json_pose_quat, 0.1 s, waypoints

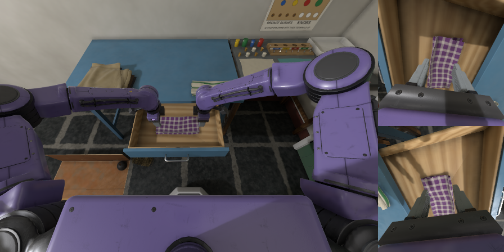R 507 -65 833, 16 0 -99, -99 0 -16, 54. L 506 158 833, 16 0 -99, 99 0 16, 53. Base. Head 0 60. Camera 117 1 1439, 50 0 -87, 0 -100 0
{"right": {"position": [0.507, -0.065, 0.833], "rotation": [0.058, -0.705, 0.705, -0.056], "gripper": 0.054}, "left": {"position": [0.506, 0.158, 0.833], "rotation": [0.057, 0.705, 0.705, 0.055], "gripper": 0.053}, "base": [0.000, 0.000, 0.000], "head": [0.000, 1.047]}

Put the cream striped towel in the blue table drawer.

{"right": {"position": [0.534, -0.092, 0.865], "rotation": [0.098, -0.701, 0.700, -0.096], "gripper": 0.060}, "left": {"position": [0.534, 0.130, 0.865], "rotation": [0.097, 0.701, 0.700, 0.095], "gripper": 0.060}}
